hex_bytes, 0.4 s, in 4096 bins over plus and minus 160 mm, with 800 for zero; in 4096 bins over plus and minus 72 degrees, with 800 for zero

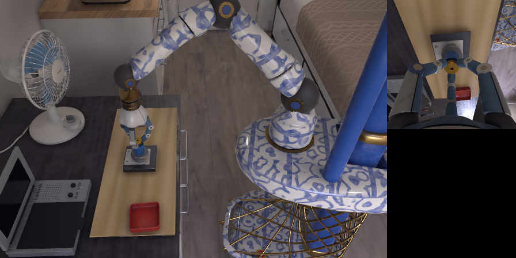R -193 800 796, 0 100 0, 84 0 -55, 24, tips 0 -19 146, 17 10 147, -18 10 146. Base. Camera 911, -1 69 73, 100 1 0

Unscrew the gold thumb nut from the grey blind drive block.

7F48017FC80D7FE82AD3280079B82688884E84376784F845800800800
